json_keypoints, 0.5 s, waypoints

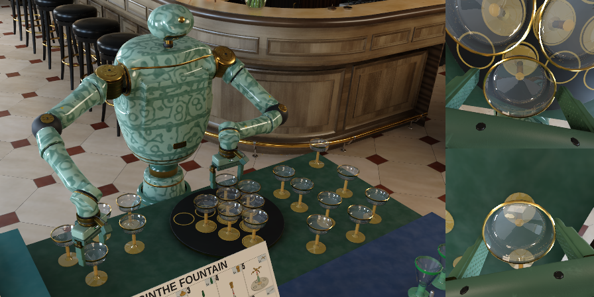R 479 -491 106, -1 0 -100, 50 -86 0, 88. L 361 86 121, -3 0 -100, -3 -100 0, 110. Base. Camera 1699 -846 1136, -73 50 -47, 55 84 3
{"right": {"points": [479.8, -490.5, 226.4, 451.7, -444.2, 106.6, 506.0, -537.1, 106.2]}, "left": {"points": [365.3, 85.8, 241.4, 359.4, 21.3, 121.3, 363.0, 151.3, 121.6]}, "base": [0.0, 0.0, 0.000]}

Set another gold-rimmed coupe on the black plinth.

{"right": {"points": [468.6, -480.8, 297.6, 441.7, -436.2, 177.7, 493.9, -525.6, 177.5]}, "left": {"points": [361.0, 121.3, 287.0, 351.3, 57.2, 166.9, 362.4, 186.7, 167.2]}}
